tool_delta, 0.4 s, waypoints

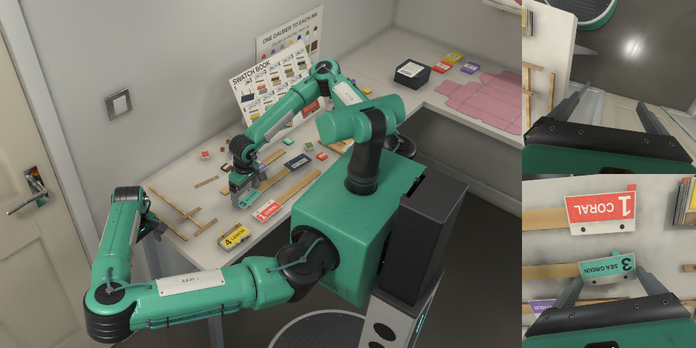R -58 1236 1235, 1 100 0, -60 0 -80, 99. L -342 1141 915, 1 100 1, -60 1 -80, 106. Base. Camera 2055, 0 68 74, 100 0 0

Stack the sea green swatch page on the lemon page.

R501501472499500500497 L500500500 B500500500
